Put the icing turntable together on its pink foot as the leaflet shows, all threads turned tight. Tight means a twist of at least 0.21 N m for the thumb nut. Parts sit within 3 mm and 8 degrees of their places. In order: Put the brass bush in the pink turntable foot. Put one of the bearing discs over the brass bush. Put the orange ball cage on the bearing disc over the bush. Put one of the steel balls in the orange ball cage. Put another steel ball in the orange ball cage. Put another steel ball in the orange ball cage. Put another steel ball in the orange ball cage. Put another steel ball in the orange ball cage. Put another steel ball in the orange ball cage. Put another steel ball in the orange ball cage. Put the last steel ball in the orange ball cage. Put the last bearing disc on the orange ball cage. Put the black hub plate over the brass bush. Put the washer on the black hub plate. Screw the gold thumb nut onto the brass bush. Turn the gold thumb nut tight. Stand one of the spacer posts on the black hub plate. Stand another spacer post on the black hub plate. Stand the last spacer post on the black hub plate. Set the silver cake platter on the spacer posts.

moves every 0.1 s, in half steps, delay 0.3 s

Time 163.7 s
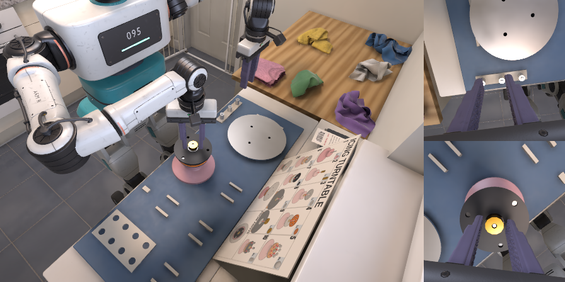C551 R494656368500600500401500490039e435597322 L540644430500600500439500421036e543573505

R500500500499414502500
R500500500500458500500
hold
hold
R500500500500502500483
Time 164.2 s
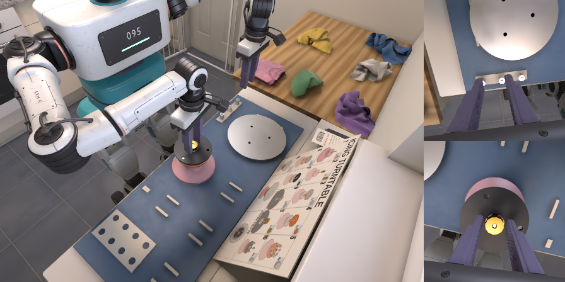C551 R494656368500600500452500412039e436597322 L540644430500600500439500421036e543573505

hold
hold
hold
hold
hold
R500500500500522500492
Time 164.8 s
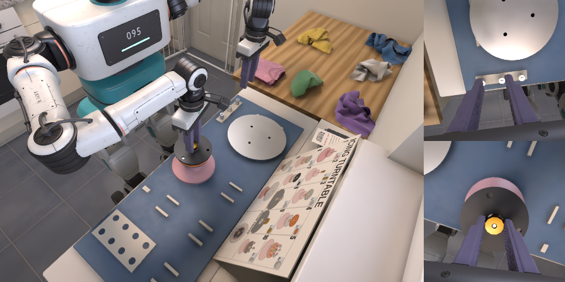C551 R494656368500600500456500410029e435598322 L540644430500600500439500421036e543573505

R500500500500560500500
R500500500500588500500
R500500500500596500500e501492498
R500500500500596500500
R500500500500598500500
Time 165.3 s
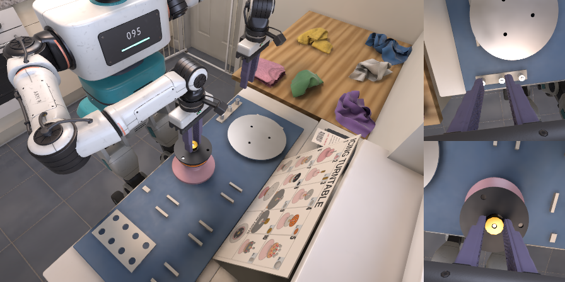C551 R494656368500600500431500427029e435598322 L540644430500600500439500421036e543573505

R500500500500598500500
R500500500500598500500
R500500500500598500500
R500500500500596500500
R500500500500596500500
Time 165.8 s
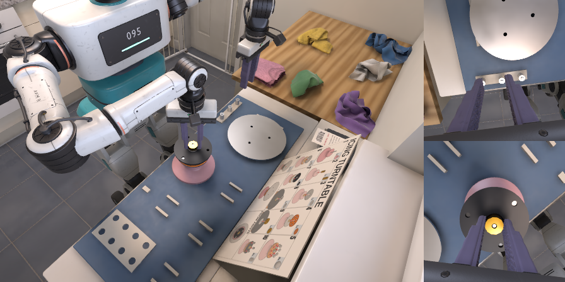C551 R494656368500600500401500510029e435597322 L540644430500600500439500421036e543573505

R500500500500598500500
R500500500500598500500
R500500500500598500500
R500500500500594500500e498492499 Le498500499
R500500500500586500500
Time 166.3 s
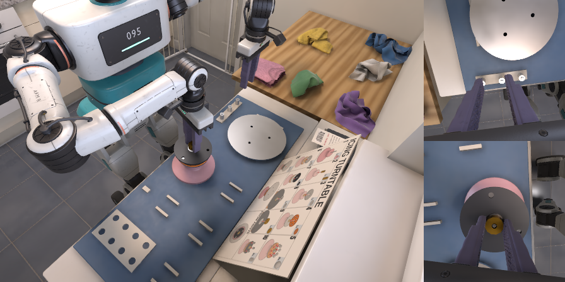C551 R494656368500600500448500585029e435596322 L540644430500600500439500421036e543573505

R500500500500582500500
R500500500500580500500
R500500500500580500500
R501500498500582500500
R501500498500582500500
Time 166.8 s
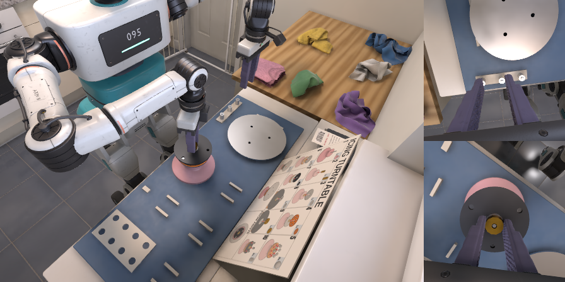C551 R494656368500600500528500596029e435595322 L540644430500600500439500421036e542573505

R500500500500582500500
R500500500500564500500
R500500500500532500500
hold
hold
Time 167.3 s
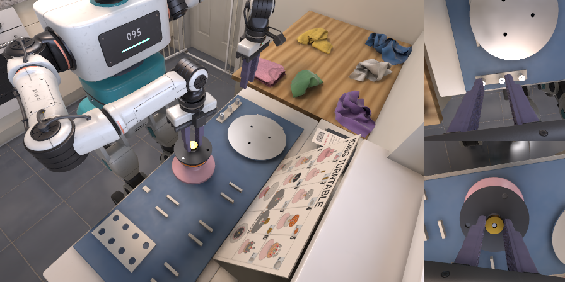C551 R494656368500600500585500552029e435595322 L540644430500600500439500421036e542573505

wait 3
R500502500
hold
hold
R500502500500536500500
R500502500500564500500
R500502500500548500500
R500500500500518500500
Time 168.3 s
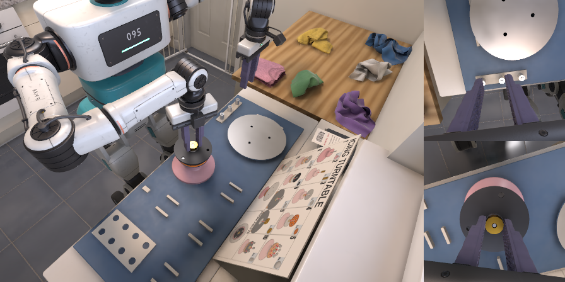C551 R494656368500600500590500543029e435595322 L540644430500600500439500421036e542573505

hold
hold
R500500500500502500513
hold
hold
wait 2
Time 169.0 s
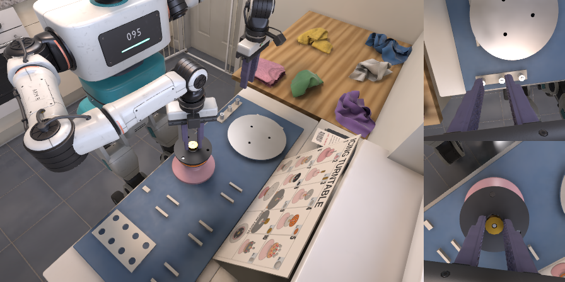C551 R494656368500600500599500516029e435595322 L540644430500600500439500421036e542573505

hold
R500500500500476500500 L488512496
R500500500500434500500 L469532491
R500500500500406500500 L449552484
R500500500500398500500 L436564478
R500500500500396500500 L434572477
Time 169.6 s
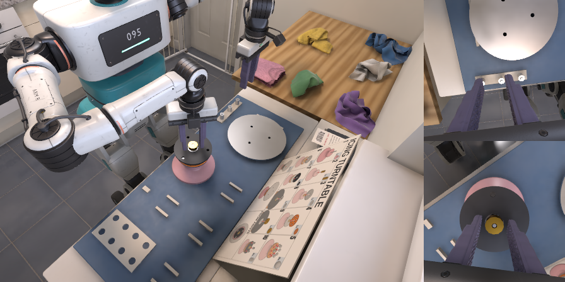C551 R494656368500600500597500523042e435595322 L539645430500600500439500421036e543573505

R500500500500396500500 L442578481
R500500500500396500500 L457574487
R500500500500396500500 L478560493e509514472
R495488496500418500540 L492538497
R487466485500456500540 L500516500
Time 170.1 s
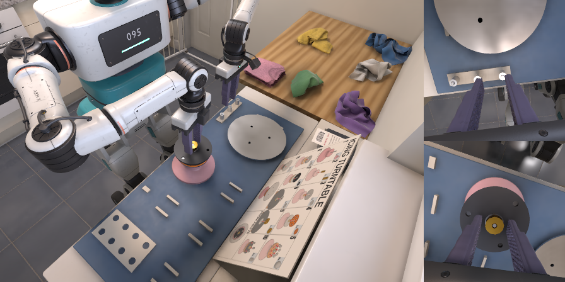C551 R494656368500600500539500592042e435596322 L524663425500600501439501421036e547576493

R471458465501476498540
R451472442500472500540e433482466
R435486427500466500540e417492464
R431490422500464500529
R430492421502462501500
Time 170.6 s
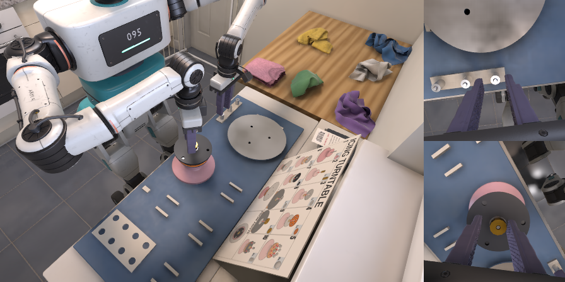C551 R491651364500600500478500598042e431594320 L521672424500600500439500421036e548578489

R430492421500462503500
R431492419499462502500
R431492419499462502500
R430492421499462502500
R430492421499462502500
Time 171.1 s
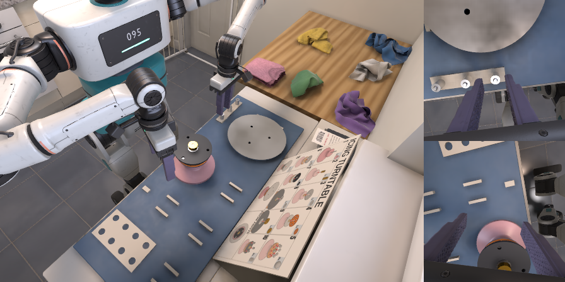C551 R473647343501600501447500585090e406594311 L521672424500600500439500421036e548578489

R432492420499462502500
R434490422499464502500
R441492432499468502500
R455494450499476502500
R473498469499484502500
